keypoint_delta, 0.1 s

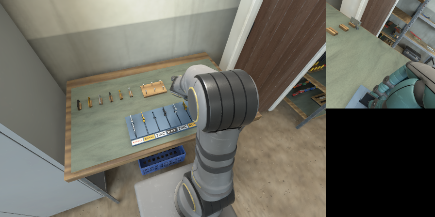R 148 572 489, -5 97 24, 96 -2 29, 0, tips 13 33 104, 20 43 106, 5 44 104. Base. Camera 623, 0 79 61, 100 0 0

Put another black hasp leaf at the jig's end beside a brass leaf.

R500505500499500500499500500t501510496i499495498m500495498 B500500500
